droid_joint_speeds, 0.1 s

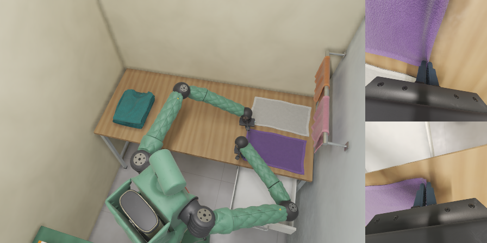R joints 66 35 -80 114 -116 101 -135, 678 -79 850, 8 -13 -99, -49 86 -16, 4. L joints 100 23 -123 85 103 -53 86, 883 46 851, 8 -14 -99, -49 86 -16, 4. Torso joints 669. Base. Camera -103 -501 2698, 31 44 -84, 72 -69 -10

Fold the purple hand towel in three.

[0.17, -0.16, -0.22, 0.04, 0.05, 0.00, 0.26, 1.00, 0.05, 0.25, -0.02, 0.25, -0.10, 0.12, 0.01, 0.95, -0.009, 0.000, 0.000, 0.00]
